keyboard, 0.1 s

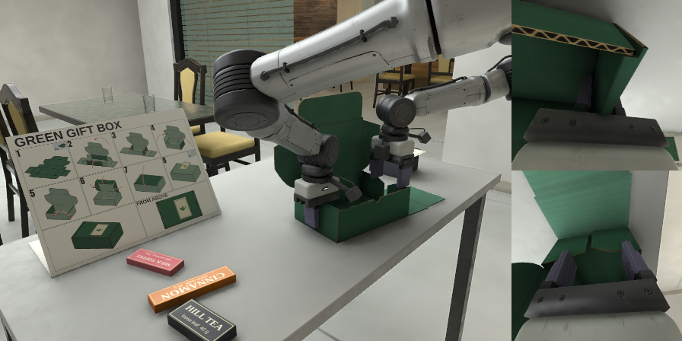R 334 372 973, -1 100 0, 53 0 -85, 74. L 130 429 860, 0 100 0, -85 0 -53, 18. Base. Camera 458, -1 33 94, 100 3 0

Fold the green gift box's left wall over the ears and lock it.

-
